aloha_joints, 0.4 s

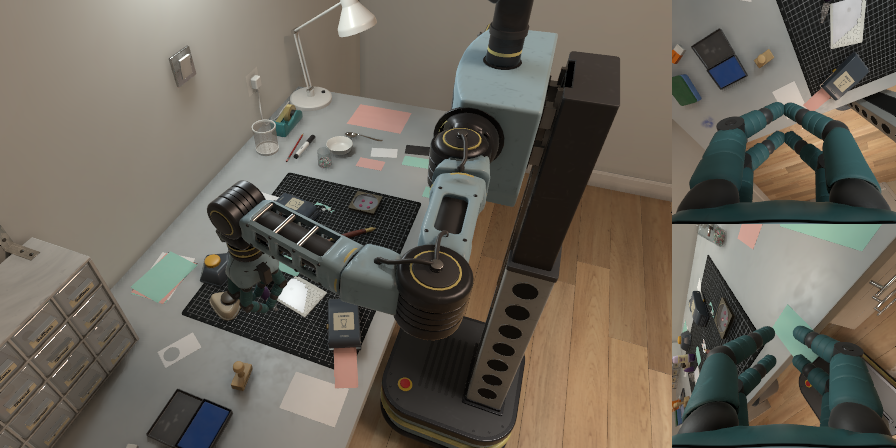R joints 15 73 -123 125 -67 -75 -82, 151 -264 798, 73 8 -68, -54 -55 -64, 18, tips 18 -17 131, 19 17 131, -19 18 131, -19 -17 131. L joints 89 101 -86 114 -89 92 -102, 350 470 1047, 1 0 -100, -43 -90 0, 0, tips 18 6 130, 19 -7 130, -19 -6 130, -19 7 130. Torso joints 765. Camera -6 890 1740, 30 -65 -70, -92 -38 -4
[1.549, 1.764, -1.506, 1.988, -1.547, 1.603, -1.789, 0.00, 0.018, 0.006, 0.130, 0.019, -0.007, 0.130, -0.019, -0.006, 0.130, -0.019, 0.007, 0.130, 0.270, 1.277, -2.140, 2.182, -1.164, -1.315, -1.436, 0.16, 0.018, -0.017, 0.131, 0.019, 0.017, 0.131, -0.019, 0.018, 0.131, -0.019, -0.017, 0.131, 0.765]

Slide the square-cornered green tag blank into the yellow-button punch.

[1.549, 1.764, -1.506, 1.988, -1.547, 1.602, -1.788, 0.00, 0.018, 0.004, 0.129, 0.019, -0.003, 0.129, -0.019, -0.002, 0.129, -0.019, 0.003, 0.129, 0.080, 1.099, -2.111, 1.994, -1.270, -1.586, -0.851, 0.16, 0.018, -0.017, 0.131, 0.019, 0.017, 0.131, -0.019, 0.018, 0.131, -0.019, -0.017, 0.131, 0.765]
